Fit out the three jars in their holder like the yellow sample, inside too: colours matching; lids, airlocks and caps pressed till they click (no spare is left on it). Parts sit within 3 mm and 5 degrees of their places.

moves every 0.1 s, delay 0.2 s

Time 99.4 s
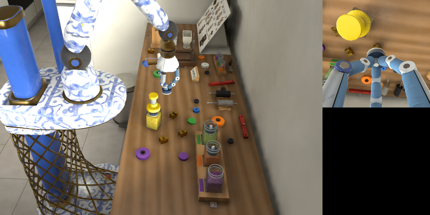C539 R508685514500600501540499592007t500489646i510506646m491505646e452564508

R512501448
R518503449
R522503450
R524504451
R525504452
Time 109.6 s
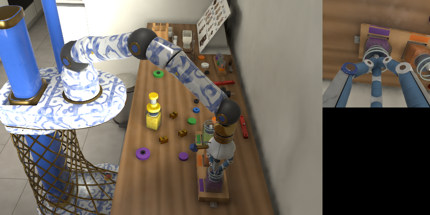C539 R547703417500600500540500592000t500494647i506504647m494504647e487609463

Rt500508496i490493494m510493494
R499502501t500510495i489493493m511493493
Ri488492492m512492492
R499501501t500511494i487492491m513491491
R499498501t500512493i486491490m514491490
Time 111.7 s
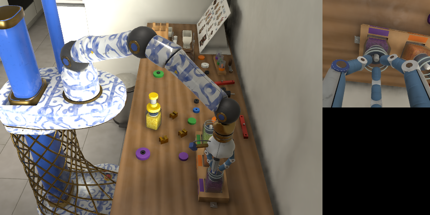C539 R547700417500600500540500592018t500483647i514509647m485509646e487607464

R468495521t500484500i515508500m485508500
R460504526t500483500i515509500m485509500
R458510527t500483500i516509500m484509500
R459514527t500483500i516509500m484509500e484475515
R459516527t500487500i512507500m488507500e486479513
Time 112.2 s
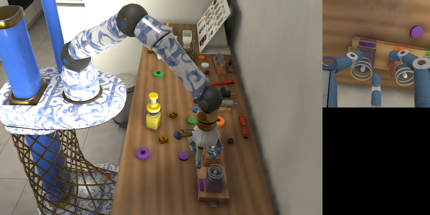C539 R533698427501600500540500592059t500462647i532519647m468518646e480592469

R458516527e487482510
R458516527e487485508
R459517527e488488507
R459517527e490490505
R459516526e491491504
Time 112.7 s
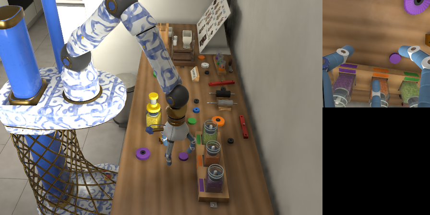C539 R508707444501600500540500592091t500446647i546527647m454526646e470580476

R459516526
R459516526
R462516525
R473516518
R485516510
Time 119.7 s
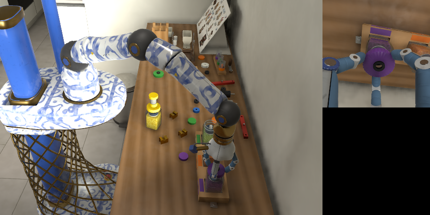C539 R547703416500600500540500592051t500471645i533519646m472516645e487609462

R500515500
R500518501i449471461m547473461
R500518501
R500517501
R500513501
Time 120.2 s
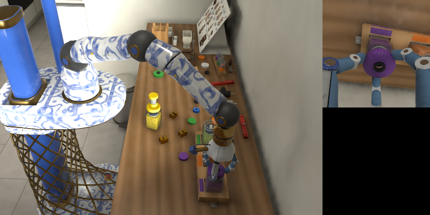C539 R547704416501600500540500591050t500471644i533519645m472516645e488610462

R500508501
R500504501
R500501501
R500501501
hold
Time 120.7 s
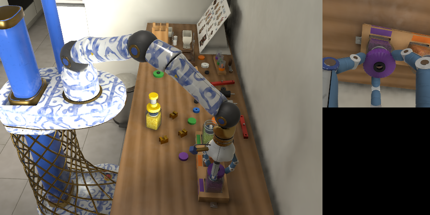C539 R547704416500600500540500592050t500472644i533519645m471516645e487610462

hold
Rt500522491i470482487m529484486
R500502501t500499500i499500500m501500500
Ri500500501m499500500
R500502501t500499500i501501500
R500501500t500499500i501501500m500500499
R500498500t500499500i501501500m499501500
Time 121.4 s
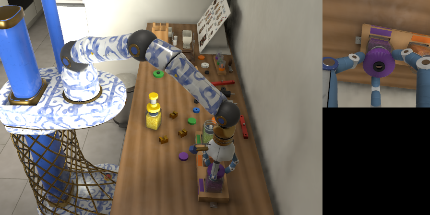C539 R547704416500600500540500592055t500469645i534520646m469517646e487609462

R500488501t500489501i507504501m492505501
R499477504t500479501i512506501m486510501
R495475519i512506500m487509501e495473517
R490480536i507503500
R487490548i501501500
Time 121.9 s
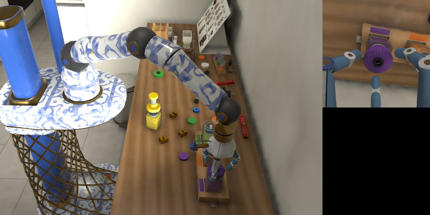C539 R547699417500600500540500592074t500457646i541524647m462521646e486606463

R486498553t500499501
R486502554
R485503555
R485503555
R486503555
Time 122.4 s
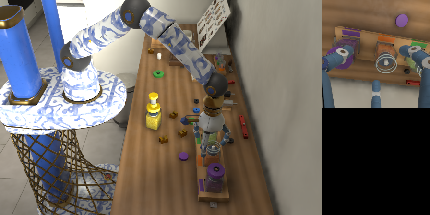C539 R540694445501600500540500592091t500446647i547527647m454527647e480586481

R486503554
R486503554
R485504555
R485505555
R486506554e494494528
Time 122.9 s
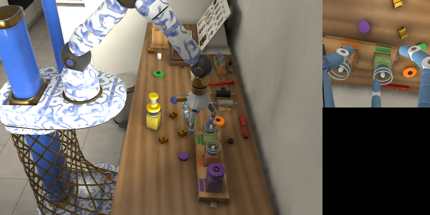C539 R534696472501600500540500592091t500446647i546527647m454527647e476578493

R486507554
R486507554
R486507554
R486507554
R486507555
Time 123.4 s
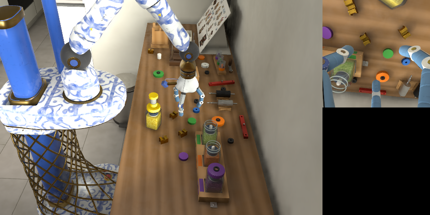C539 R526699502501600500540500592091t500446647i546527647m454527647e472575507

R486507554
R485507554
R486507554
R486507554
R485508554
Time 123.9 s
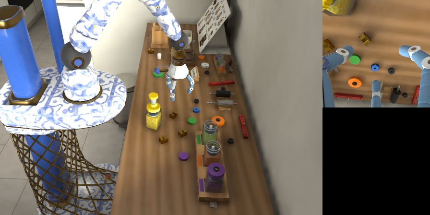C539 R518703535501600500540500592091t500446647i546527647m454527647e470576525

R486507555
R486507555e493511532
R486507554e491512532
R485507554
R485507554
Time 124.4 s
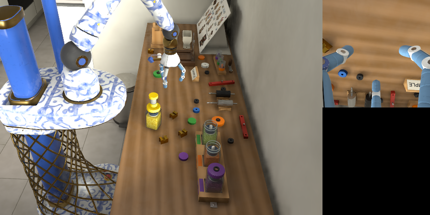C539 R512707561500600499540500592091t500446647i546527647m454527647e467580539

R486509554
R486511553
R486514552
R487516549
R490518536
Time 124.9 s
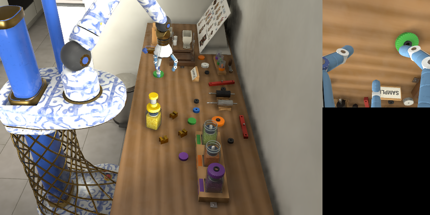C539 R505712591500600499540501592091t500446647i546527647m454527647e463589555

R495517521501500500500
R498510508
hold
R500500499
hold
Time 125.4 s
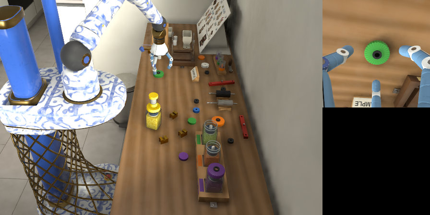C539 R501720608500600499540500592091t500446647i546527647m454527647e462600565

hold
hold
R500505500t500504500i496497500m504498500
R500511500
R500514500t500504500i496497500m504498500
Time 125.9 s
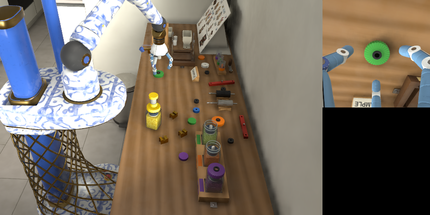C539 R501721608500600500540500592091t500447647i546527647m454527647e462600565

R500514500t500505500i496498500m504497500
R500514500i496498500m504497500
R500512501t500505500i496498500m504497500
R500507500t500505500i496497500m504498500
R500502500t500505500i496497500m505498500
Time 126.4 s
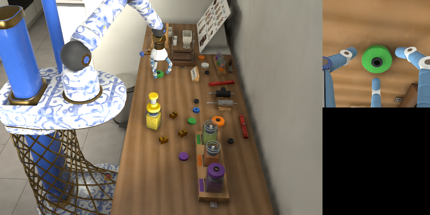C539 R501728608500600500540500592076t500454647i540523647m460523647e463605567

Rt500506500i495498500m505498500
Rt500506500i495498500m505497500
Rt500506500i495498500m505497500
Rt500506500i495497500m505497500
Rt500506500i495497500m505497500
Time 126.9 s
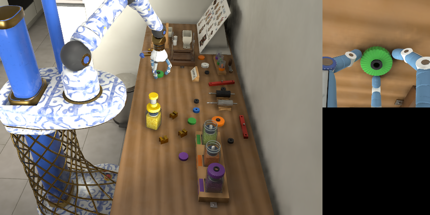C539 R501729608500600500540500592062t500463647i535520647m467519647e464606567

Rt500501500i500499500m505497500
Rt500504499i495497499m504497499
Rt500510496i489493496m510494496
Rt500515495i482489494m516491494
Rt500515495i482489493m517490493
Ri482489494
hold
R500498500m516491494
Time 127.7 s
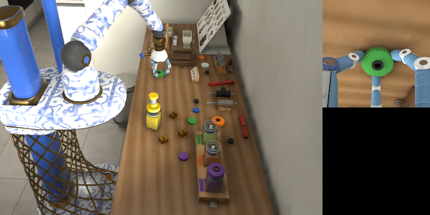C539 R501729608500600500540500592053t500467647i532519646m471517646e464606567

R500488500
R501477497
R506469485
R512466471e499470479
R516470460e502470474
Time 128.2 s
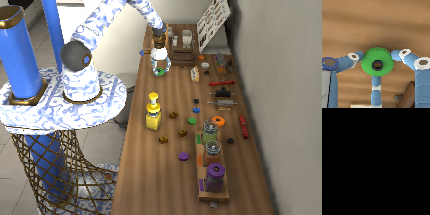C539 R501723607501600500540500592053t500467647i532519646m471517646e463599564

R518476454e506475472
R520483451
R520487449
R520489449
R521491448
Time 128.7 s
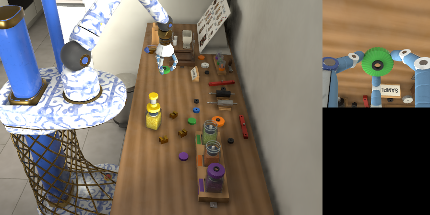C539 R509710586501600501540499592053t500467647i532519646m471517646e465588552

R521491448
R521491449
R520491449i483488494
R520491449
R521491449
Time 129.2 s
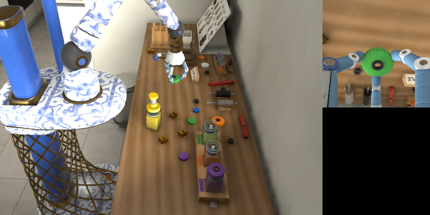C539 R520705558500600501540499592053t500467647i532519646m471517646e470581535

R521491449
R520491449e506498478
R520491449
R520491449
R521491448
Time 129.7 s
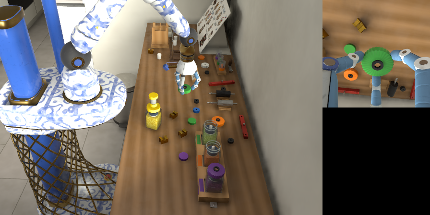C539 R530700530500600501540499592053t500467647i532519646m472517646e474578521

R520491448
R520491449
R520491449
R520491449
R520491450
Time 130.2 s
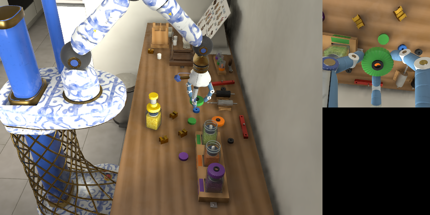C539 R541695502500600500540500592053t500467647i532519646m472517646e478580507

R519492452
R514500464
R509506479
R504506491
hold
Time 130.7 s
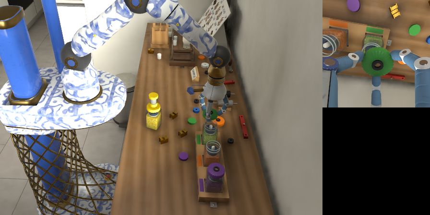C539 R550692475500600501540500592053t500467647i532519646m472517646e484587494

hold
hold
Ri484487494m516492494
hold
R500502501
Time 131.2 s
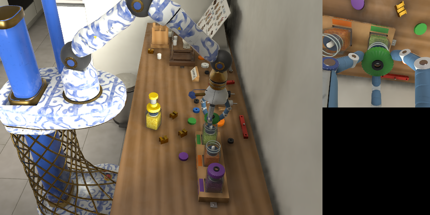C539 R551694474500600500540500592053t500467647i532519646m472517646e485587494

R501507502
R501511502
R501513501
R500514500e506507503
R500514500i483489494m514491495
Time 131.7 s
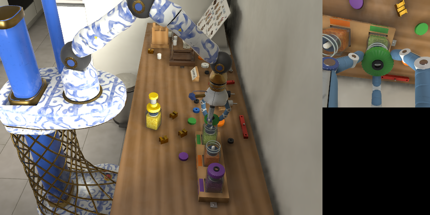C539 R551697474500600500540500592053t500467647i533518646m473517646e486589493

R500511500
hold
hold
hold
hold
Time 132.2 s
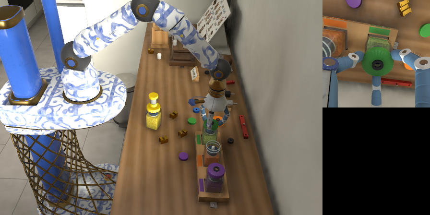C539 R551702474500600500540500592053t500467647i532518646m472517646e488592494

R500500500t500519493i477485491m520488492
R500501500t500532484i461476477m535479478
Rt500544473i450470459m547472461
R500502500i449469458m547472460
R500506500
R500510500
R500515501m546472461
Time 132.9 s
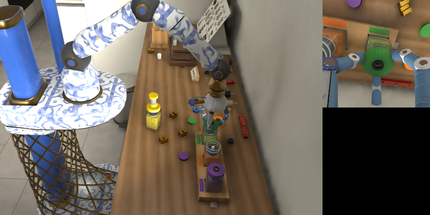C539 R551703474500600500540500592050t500469646i532519646m473517645e489592494

R500519501i450470460m546472460
R500518501
R500517501
R500513501
R500509501
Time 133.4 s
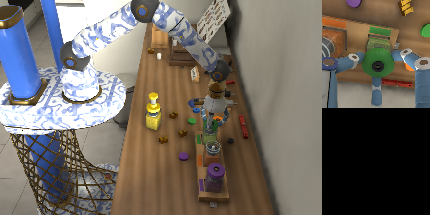C539 R551704474501600500540500592050t500469645i532519645m474517644e489593494

R500505501
R500502501
R500501501
hold
hold
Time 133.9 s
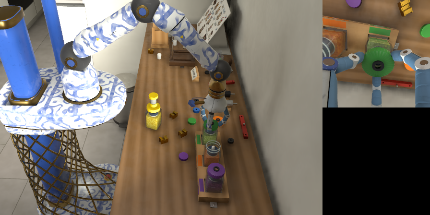C539 R551703474500600500540500592050t500469645i531519645m474516645e489592494

R500502501t500524490i470482486m528483485
Rt500501500i499500500m501500500
Rt500499500i500500501m500500501
Rt500499500i501500500m500501500
R500501501t500499500i501500500m500501500
R500499500t500499500i501501500m499501500
R500490500t500491500i507504500m490505500
R501481502t500482500i512507500m483509500
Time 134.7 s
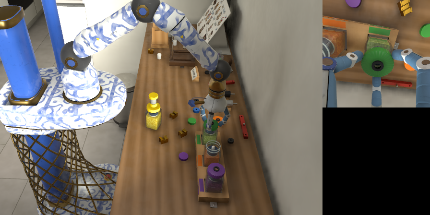C539 R551703474500600500540500592057t500465646i534520646m471518646e489592494

R505475513500502500500t500483501i512506501m485508501
R511475525500504500500t500490501i507503501
R516483537500505500500
R518495543500506500500
R518508543500506500500m499500500
